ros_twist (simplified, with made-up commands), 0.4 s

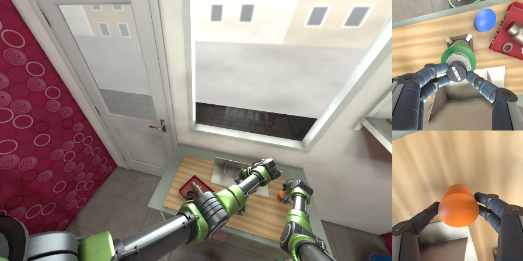R 576 -543 78, 0 0 -100, -93 36 0, 52, tips 0 -35 145, 12 34 146, -12 35 147. L 517 -236 256, -3 -6 -100, 44 89 -6, 25, tips 0 21 144, 12 -23 146, -12 -19 146. Base. Camera 120 2 1021, 75 6 -66, 8 -100 0

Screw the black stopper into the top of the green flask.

right_twist: {linear: {x: 0.000, y: 0.000, z: 0.000}, angular: {x: 0.00, y: 0.00, z: 0.00}}
right_gripper: {position: 0.037}
right_thumb: {thumb_x: 0.000, thumb_y: 0.000, thumb_z: 0.000}
right_index: {index_x: 0.000, index_y: 0.000, index_z: 0.000}
right_middle: {middle_x: 0.000, middle_y: 0.000, middle_z: 0.000}
left_twist: {linear: {x: 0.000, y: -0.002, z: 0.001}, angular: {x: 0.00, y: -0.01, z: -1.81}}
left_gripper: {position: 0.010}
left_thumb: {thumb_x: 0.000, thumb_y: 0.004, thumb_z: 0.003}
left_index: {index_x: 0.000, index_y: 0.000, index_z: 0.000}
left_middle: {middle_x: 0.000, middle_y: 0.000, middle_z: 0.000}
cmd_vel: {linear: {x: 0.000, y: 0.000}, angular: {z: 0.000}}
